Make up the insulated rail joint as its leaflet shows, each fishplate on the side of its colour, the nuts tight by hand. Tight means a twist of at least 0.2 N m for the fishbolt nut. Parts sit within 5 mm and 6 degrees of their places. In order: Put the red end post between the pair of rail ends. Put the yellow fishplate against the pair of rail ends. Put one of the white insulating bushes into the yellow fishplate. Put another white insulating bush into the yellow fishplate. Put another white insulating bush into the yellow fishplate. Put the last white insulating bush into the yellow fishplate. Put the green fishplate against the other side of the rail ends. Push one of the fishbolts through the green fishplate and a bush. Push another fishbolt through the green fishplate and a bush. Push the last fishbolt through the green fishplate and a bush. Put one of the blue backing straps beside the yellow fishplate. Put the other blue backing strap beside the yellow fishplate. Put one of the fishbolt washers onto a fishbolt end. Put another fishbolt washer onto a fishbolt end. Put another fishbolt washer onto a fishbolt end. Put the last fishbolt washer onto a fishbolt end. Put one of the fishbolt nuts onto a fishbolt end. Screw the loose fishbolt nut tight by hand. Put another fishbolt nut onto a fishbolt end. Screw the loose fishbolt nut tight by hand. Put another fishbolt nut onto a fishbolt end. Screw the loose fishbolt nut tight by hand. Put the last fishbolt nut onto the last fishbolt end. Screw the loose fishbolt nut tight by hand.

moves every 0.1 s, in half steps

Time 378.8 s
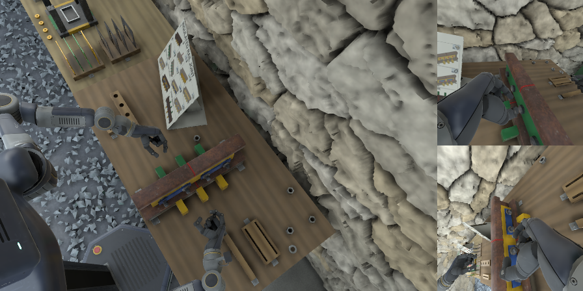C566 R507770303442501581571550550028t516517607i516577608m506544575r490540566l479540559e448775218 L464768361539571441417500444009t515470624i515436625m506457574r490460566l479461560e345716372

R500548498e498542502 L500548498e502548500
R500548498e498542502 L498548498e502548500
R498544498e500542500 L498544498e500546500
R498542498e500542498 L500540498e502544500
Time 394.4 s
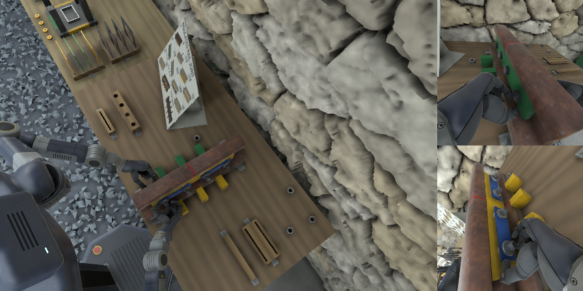C566 R468799320457512589581549532032t515513608i517577608m506543573r490541564l479538557e472785188 L451797337540571442417500444009t515470624i515436626m506457574r490460566l479461560e334742361

R514500477t501503499r500500502
R512498479t501503499l500500501
R507498487t500503499r500500501l500500501 Li500498500
R503500494l500500501
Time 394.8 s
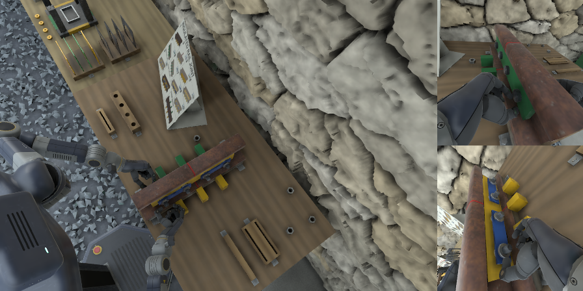C566 R470799317457512589581549532028t516516607i516577608m506543575r490541566l479539559e473782185 L451797337540571442417500444010t515470624i515435626m506457574r490460566l479461560e334742361

hold
hold
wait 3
R502498496
hold
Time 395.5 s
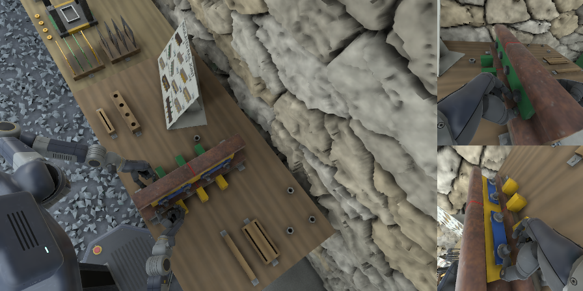C566 R471799316457513589581549532027t516517607i516577608m506543575r490541566l478539559e473782185 L451797337540571442417500444010t515470624i515435625m506457574r490460566l479461560e334743361

hold
R502498496 L500496498
R510496483 L491484509
R521492466 L484470524e503414526
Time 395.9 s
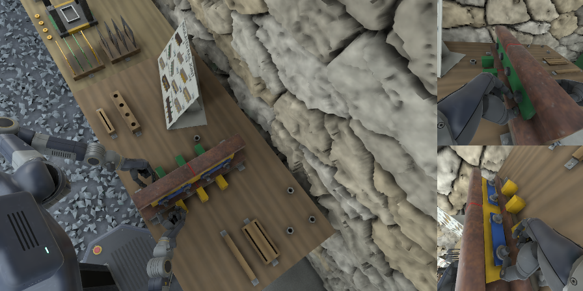C566 R473799314457512589581549532027t516517607i516577608m506543575r490541566l478539559e474780183 L450795339539571441417500444010t515470624i515434626m506457574r490460566l479461560e334738362

R533484446 L486452521i500501500e499424510
R544478433 L495442507e496448498
R549474425 L498460496e496472496
R549472425 Li500501500
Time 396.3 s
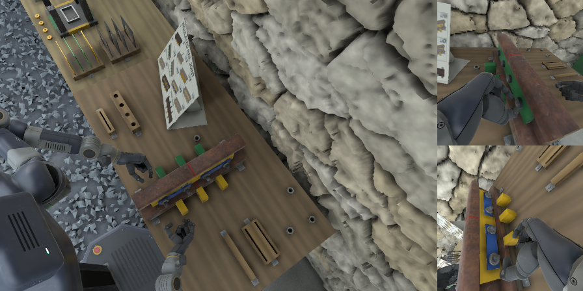C566 R482794299457513589581549532027t516517607i516577608m506543575r490541566l478539559e479765170 L449786341539571442417500444010t515470624i515435626m506457574r490460566l479461560e333725363

R549470427 L500498500
R547472429
R538478440
R526484457
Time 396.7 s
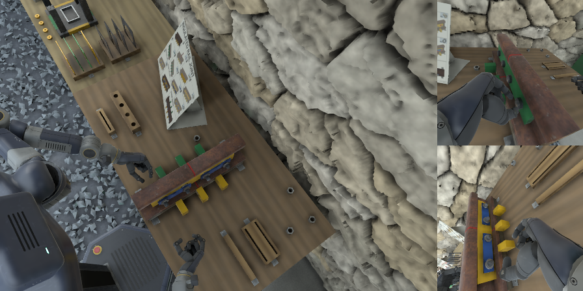C566 R492789285457513589581549532027t516517607i516577608m506543575r490541566l478539559e480744160 L449786341539571441417500444009t515470624i515436626m506457574r490460566l479461560e333725363

R514490477
hold
hold
hold
hold
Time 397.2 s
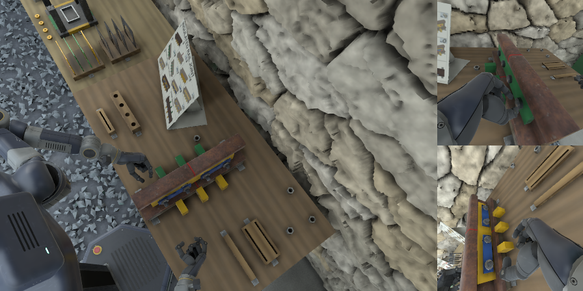C566 R493788283457512589581549532027t516517607i516577608m506543575r490541566l478539559e480740159 L449786341540571441417500444009t515470624i515436626m506457574r490460566l479461560e333725363

hold
hold
hold
R498500500
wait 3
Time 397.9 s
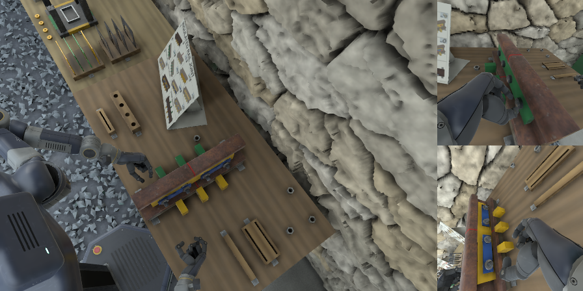C566 R493788284457512589581549532027t516517607i516577608m506543575r490541566l478539559e480740159 L449786341540571441417500444009t515470624i515436626m506457574r490460566l479461560e333725363

B503501500
B512504500
B526509500
B539514500
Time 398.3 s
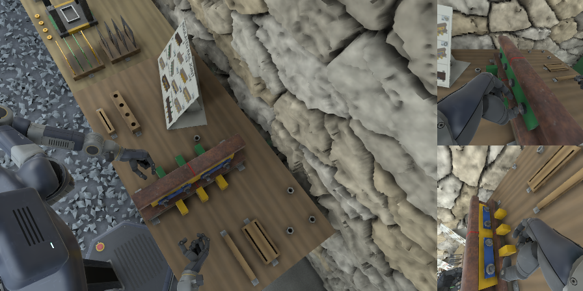C566 R497787289457512590581548532027t516517607i516577608m506543575r490541566l478539559e483740164 L453785346540571442417501444009t515470624i515436626m506457574r490460566l479461560e337725368

B548518500
B551519500
B550518500
B543516500
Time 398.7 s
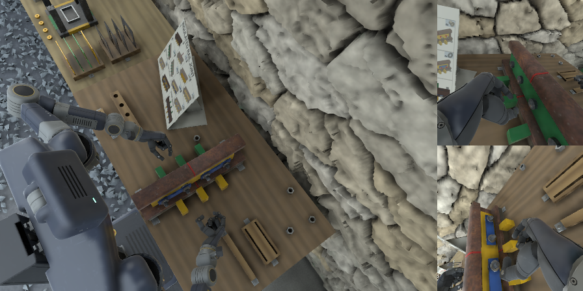C566 R512788310457513589581549532027t516517607i516577608m506543575r490541566l478539559e497740183 L468786367539571441417500444009t515470624i515436626m506457574r490460566l479461560e351725387

B533512500
L493496493 B520507500
R495496492502502500500
hold
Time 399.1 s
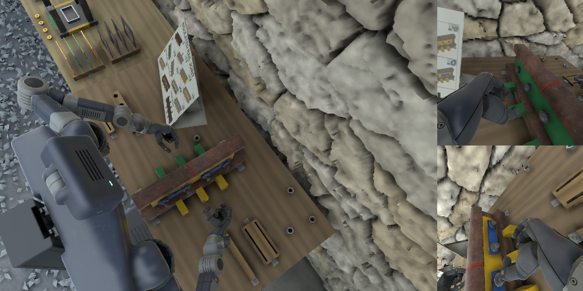C566 R517788316457512590581549532027t516517607i516577608m506543575r490541566l478539559e502740191 L473786374539571441417500444009t515470624i515436626m506457574r490460566l479461560e356725395

hold
hold
hold
R502502504
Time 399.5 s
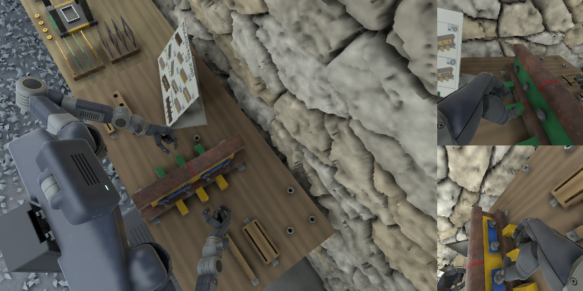C566 R516788315458512590581549532027t516517607i516577608m506543575r490541566l478539559e502741190 L472786373539571441417500444009t515470624i515436626m506457574r490460566l479461560e356726395

hold
hold
hold
Rt501499502i500502503m500500501
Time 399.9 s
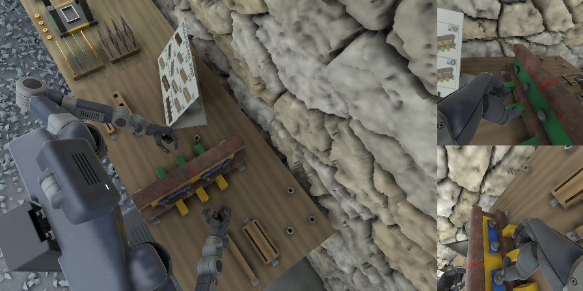C566 R516788315458512590581549532028t516517607i516577608m506543575r490541566l478539559e502741190 L472786373540571441417500444009t515470624i515436626m506457574r490460566l479461560e356726395

Rt502494510i501509511m499502515
Rt502485516i502520516m498519538
Rt499476514i504521512m499543546
Rt498479506i505514505m501553532
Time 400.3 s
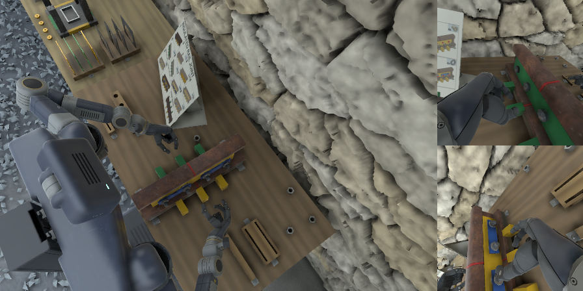C566 R516788315458512590581549532074t517497624i519600625m504572620r490541566l478539559e502741191 L472786373540571441417500444009t515470624i515436626m506457574r490460566l479461560e356726395

Rt499487500i506505501m502541512
Rt499494499i504505499m501524501
hold
Rm500505500
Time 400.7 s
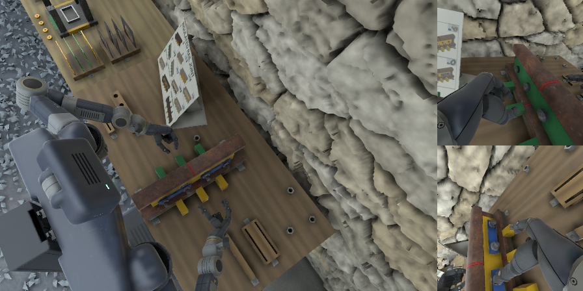C566 R516788315458512590581549532096t515488623i524606624m506605625r490541566l478539559e502741191 L472786373540571441417500444009t515470624i515436626m506457574r490460566l479461560e356726395

Rt500502501i500498501m500498500
R506492497497504494500t500510501i500486501m500489500 L512504503
R516482494494510484500t500511501i500484501m500488500 L531508507
R527472491491516473500t500513501m500488500 L556514513
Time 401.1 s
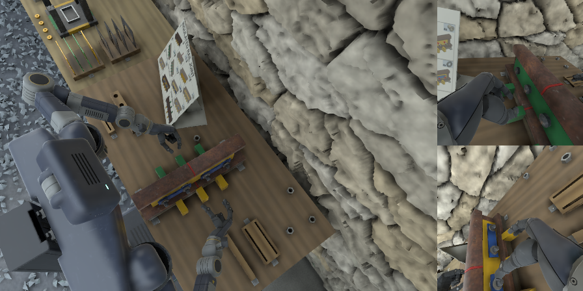C566 R519786314464518591586543526081t515496624i523591625m506595625r490541566l478539559e500741190 L477787374539571441417500444009t515470624i515436626m506457574r490460566l479461560e361725399

R539464488488522463500i500489500m500488500 L576520517
R545458487486524459500i500488500m500488500 L586522520
R545456487486524459500t500503498i500488500m500488500 L587522522
R545456487486526459500t500508499i500490500m500488500 L587522522
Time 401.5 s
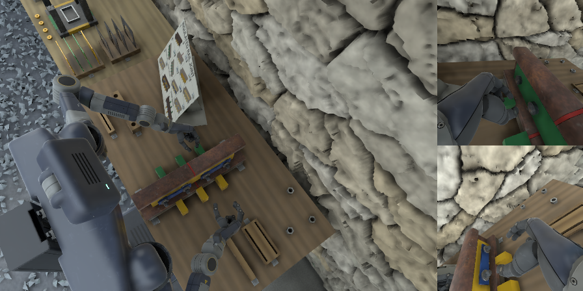C566 R529778312485534593598520509061t515504625i524579625m506582625r490541566l478539559e491747188 L494792378539571441417500444009t515470624i515436626m506457574r490460566l479461560e377740409

R545458487486526457500t500510500i500495500m500495500e477552514 L586522520e585540528
R543460488486526457500t500512500i500497500m500495500e496544517 L574518517
R543460488486526459500t500501500m500499500e518532520 L554514513
R545460487486526459500t500507499i500494499m500494499r500500499l500500499e534524523 L529506509
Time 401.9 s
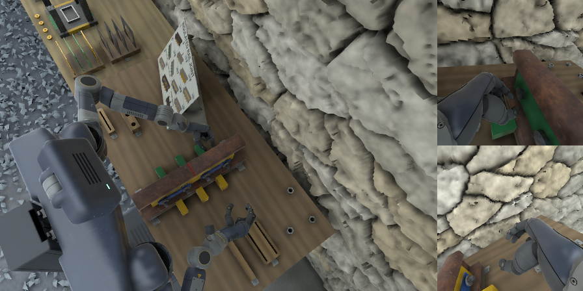C566 R542769309520545587598483486044t515515624i524573625m506574625r490541566l478539559e490756191 L511797382539571441417500444009t515470624i515436626m506457574r490460566l479461560e393746414

R547462487486528459500t500504500i500499500m500499500r500499500l501500500e537530528 L508500503
R553470487480530464500t500505500e542540540
R561482488475532470500t500505500i500499500m500499500e549542549
R569504487473534487500t500502500i500501500m500501500e560534556
